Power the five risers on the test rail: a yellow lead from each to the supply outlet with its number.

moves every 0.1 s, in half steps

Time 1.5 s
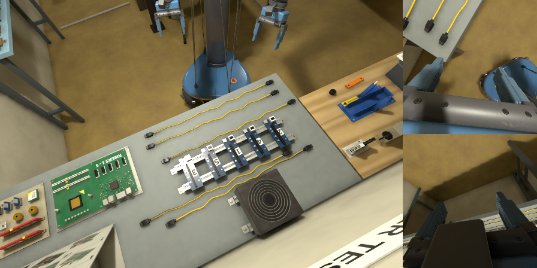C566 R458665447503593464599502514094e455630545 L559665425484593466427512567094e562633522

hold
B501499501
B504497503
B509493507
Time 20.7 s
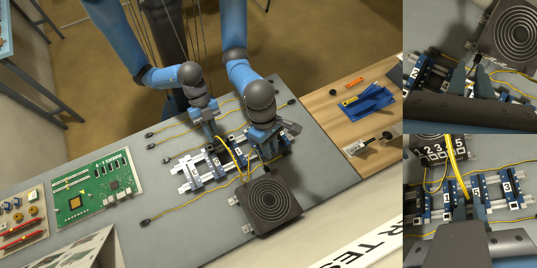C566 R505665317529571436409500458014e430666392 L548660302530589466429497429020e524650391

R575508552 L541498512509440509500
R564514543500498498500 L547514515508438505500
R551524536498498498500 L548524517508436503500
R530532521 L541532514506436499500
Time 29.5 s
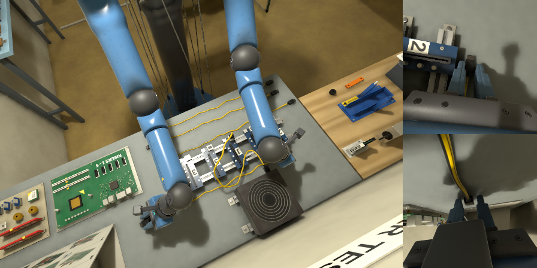C566 R440693250437572471542500409026e446640340 L572693311548585523543500410020e530636376

L504506498
L504504500
L504502500
L502502500502502502500
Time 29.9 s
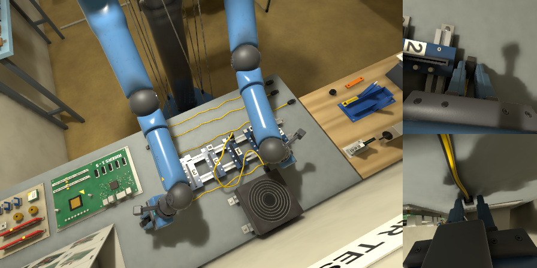C566 R440693250437572471542500409026e446640340 L573694311548585523543500410020e530635376

hold
L500500500500500500500
hold
R500500500500500500473 L500498500500500500480
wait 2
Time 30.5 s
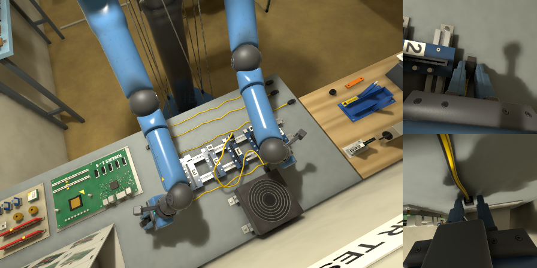C566 R440693250437572471542500409026e446640340 L573694311547585523542501409019e531635376

L500500502
hold
hold
hold
hold
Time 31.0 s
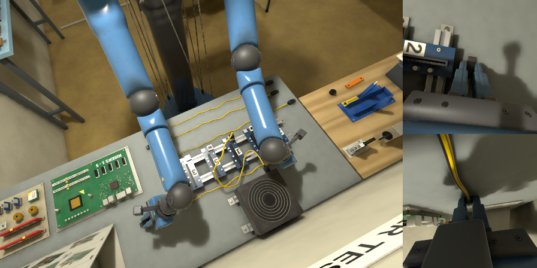C566 R440693250437572471542500409014e446640340 L573694311547585523542501409015e531635376

R500488502 L498488500
R500474502 L498474500
R502454502498500498500 L496454500
R505440507496502498500 L490438497500504500500
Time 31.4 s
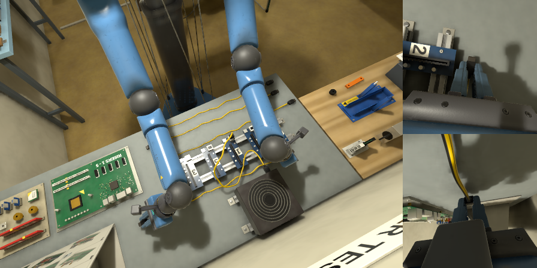C566 R440688250438572470543499410014e445641341 L572688311547585523542501409015e530635376

R509440513491506491500 L477436491500516504500
R512448521484512482500 L463446486501530506500
R515460530477520471500 L446460478501544508500
R518472538472526463500 L433472471499556510500
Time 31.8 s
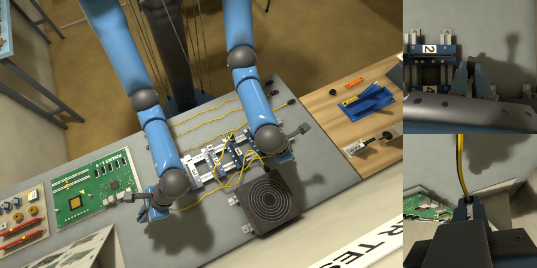C566 R443676254445577466533483407014e444646346 L564676307547587512521502402015e527638378

R522478541468528456500 L427478468499562510500
R524480543469530454500 L425480468499564508500
R522480543473530453500 L423486470497564506500
R522480543473530453500 L423490472498562504500
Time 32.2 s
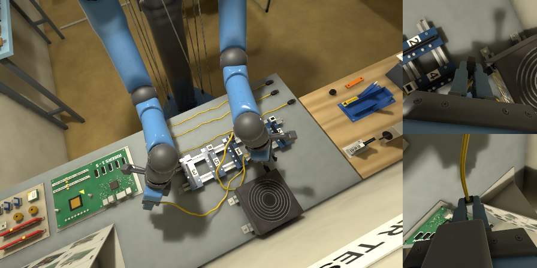C566 R448672264465584458501455411014e439654356 L548672300542590489472501404015e520643383

R524480543475532451500 L421492471496562500500
R526482543477532447500 L420498473494562497500
R525484545479530448500 L426504474492562495500
R525488547481530448500 L438510475492558495500
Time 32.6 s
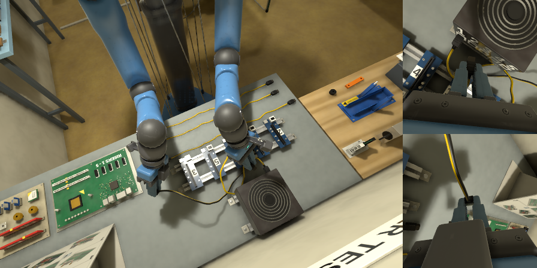C566 R454667274487584448460447425014e434660366 L531672294534588467431499428015e515648388

R527490549486530444500 L460520480492552495500
R527492549488528442500 L478528484492542495500
R527494549490528443500 L491526489494530495500
R527494551494526443500 L499518494496518496500
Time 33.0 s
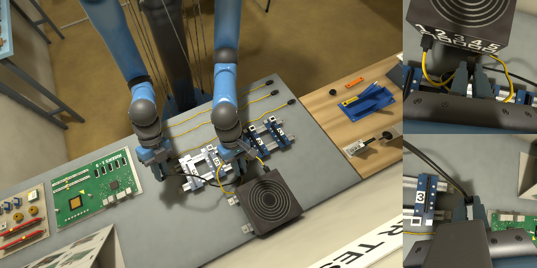C566 R460666285510579440426466442014e428665380 L524677290524585453411500454015e515652394

R527494549496524443500
R524494543497520449500 L502502500
R517494530498514464500
R508496519500510478500
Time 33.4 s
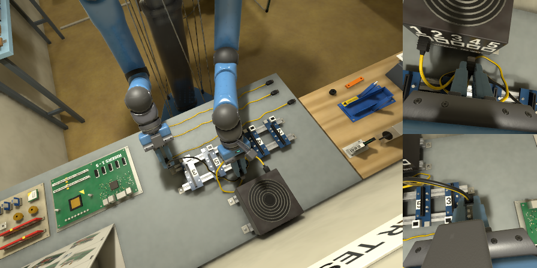C566 R465664294528571435410495456014e423667393 L524678290523584452410500457015e515652394

R505498509501504488500
hold
hold
hold
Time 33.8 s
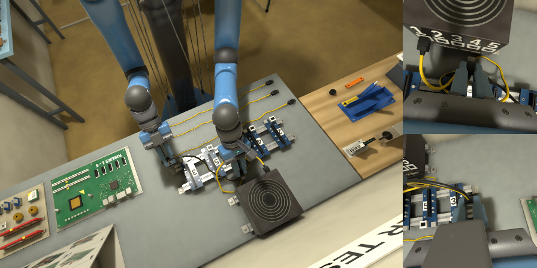C566 R465664295531569435410500457014e422667395 L525678290523585452410500457015e515652394

L503500494
L505500488502502500500
L506500485
L508500483500502502500
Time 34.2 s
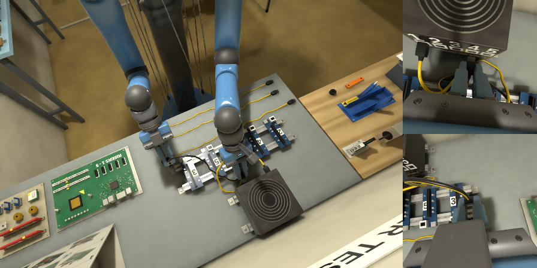C566 R465664295531569435410500457014e422667395 L526678287523585452409500458015e516651392

L508500485
L505498487
L505500487
L506502485498500500500
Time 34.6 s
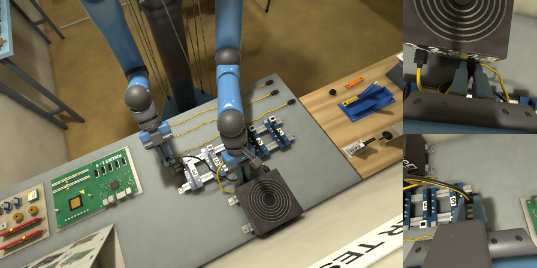C566 R465664295531569435410500457014e422667395 L527678285522585453409500458015e517649390

L508502479496500498500
L510502477
R500504496500500500500 L511504475494500499500
L509504477
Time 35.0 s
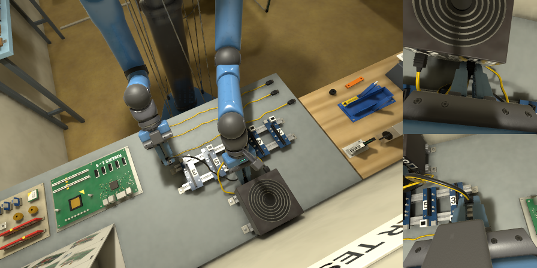C566 R465664296531569435410500457014e422667395 L528678283522585452409500458015e517648388

hold
L508504479
R503504492 L505502487496500500500
L501502494498500500500
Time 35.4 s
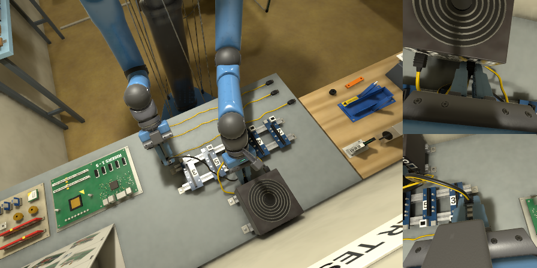C566 R465664296531569435410500457014e422667395 L528678283522585453409500458015e517648388

L498502498500500500500
L498502502
L498502502
hold
hold
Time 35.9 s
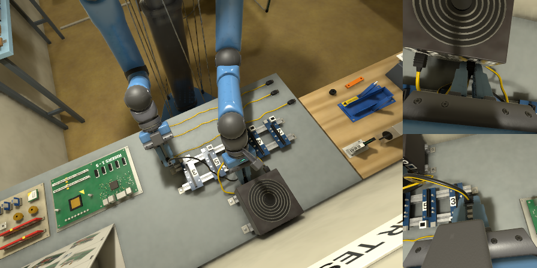C566 R465664295531569435410500457014e422667395 L528678283522585452409500458015e517648389

L498502502500500500510
L498502502500500500505
hold
hold
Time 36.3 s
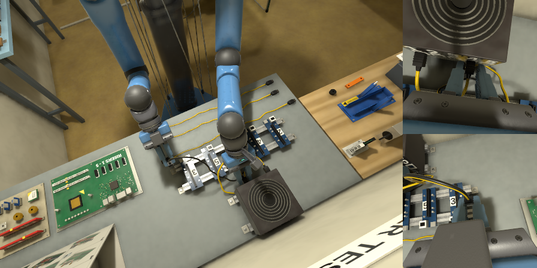C566 R465664295531569435410500457014e422667395 L527679284523585452409500458025e516649389

hold
hold
hold
hold
L498492504
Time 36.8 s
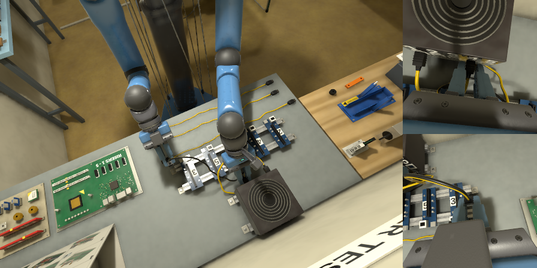C566 R465664295531569435410500457014e422667395 L527679284522585452409500458020e516649389

R502500500 L495484510
R511500507 L492470517
R526500517502500500500 L491460523
R551500530504500500500 L501452530500498500500
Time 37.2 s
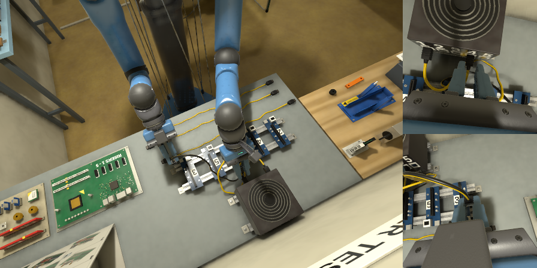C566 R470664298531570436409500458014e422667395 L526671288523585452409500458020e516649390

R572502542506500501500 L514446538500494500500
R587502549506500501500 L536448544500490500500
R595502554506500501500 L555454548502486500500
R599504555506500503500 L571468552502482500500
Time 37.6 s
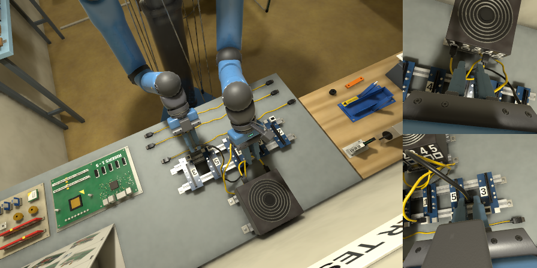C566 R489665309529573438409501458014e425667393 L535660298526585454413500450020e518651393

R597502555 L581482553500480500500
R597502555502500500500 L587498555500480500500
R597502555502500500500 L590508560500480500500
R597502553500500500500 L592512562500480500500
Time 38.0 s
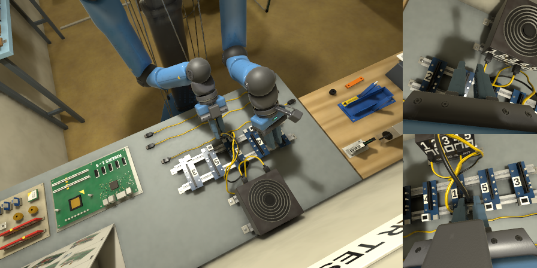C566 R511666321528574439409501459014e435666390 L554660311533585459422499437020e524655399

R597502553498500500500 L592514562502480500500
R597502555498498500500 L590516562502480500500
R595502552496498500500 L590516562500480498500
R582510543494498497500 L586520559500480498500
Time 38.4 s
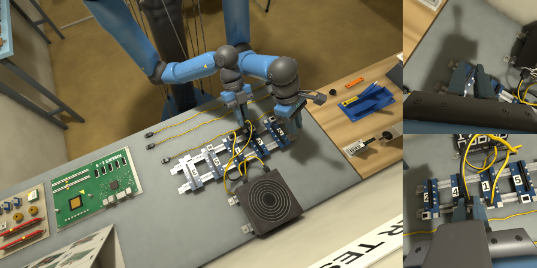C566 R532666332528572437409499459014e447663390 L574664325539585464432500426020e530658407

R565520535 L582526557500480500500
R540530522496498496500 L573528550500482500500
R519534510496498498500 L562528543500486498500
R506528503496498498500 L543522531500490498500
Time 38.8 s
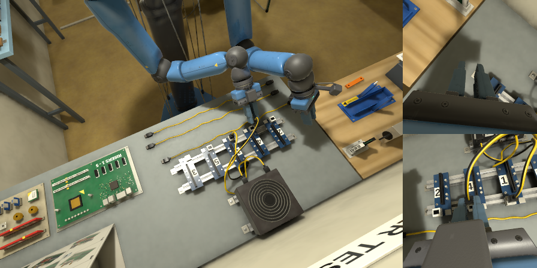C566 R540673337530570435409500458014e450662392 L590670335543585469442500418020e533661414

R500520500 L526516521502492500500
L513506509
hold
hold
hold
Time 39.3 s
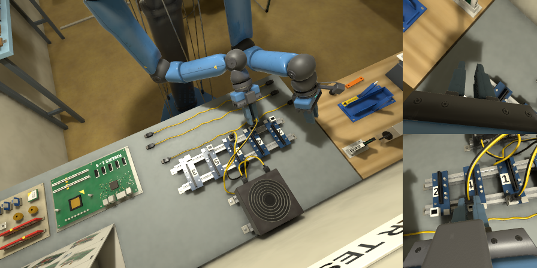C566 R540675336531569435409500458014e449662392 L592672337543585471444500417020e534661415

R500506502
R500512502 L500500500
R500516502
R500520502498500500500
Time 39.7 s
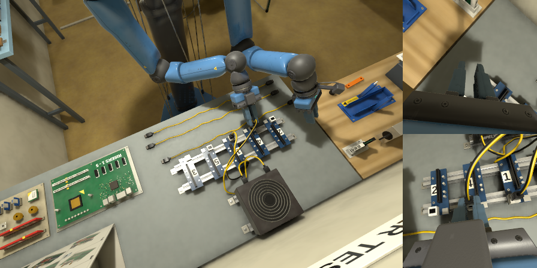C566 R540678337531569435409500458014e448663392 L592672337543585471444500417020e534661415

R500518502
R500514502
R500514500
R500518500502498500500
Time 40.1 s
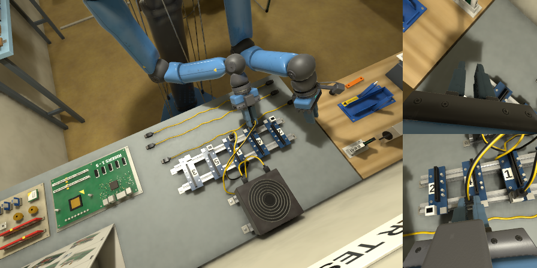C566 R540680337531568434409500458014e447663393 L592672337543585471444500417020e534661415

R500524498504498502500
R500530498506500503500
R500530498
R500534498508500505500 L502502496500500500500
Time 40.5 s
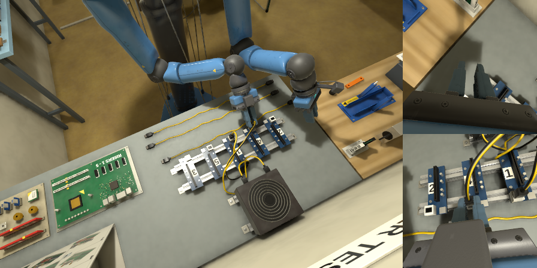C566 R540682337532567433409501458014e447663393 L592671337543585471444500417020e534661415

hold
R500524498
R500516498504498502500
R500508500502498502500 L504502498
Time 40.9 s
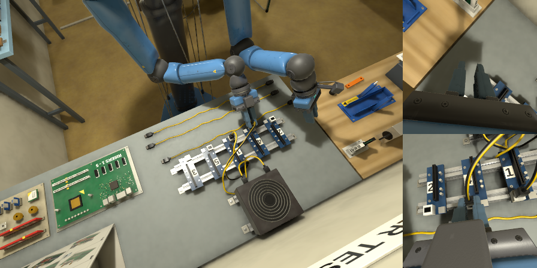C566 R540682337532568434409501458014e447663393 L592672337544585471444500417020e534661415

R500502500
R500498500
R500496500500500500500
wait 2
R500496500500500500510
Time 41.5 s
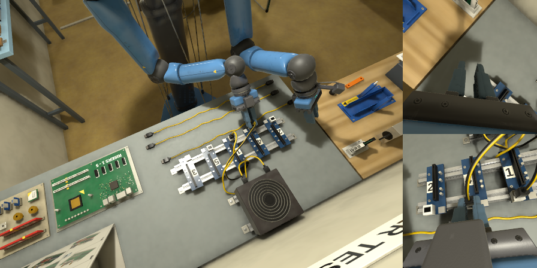C566 R540682337531569435410501457014e447663393 L592672337543585471444500417020e534661415

R500496500500500500505
hold
hold
hold
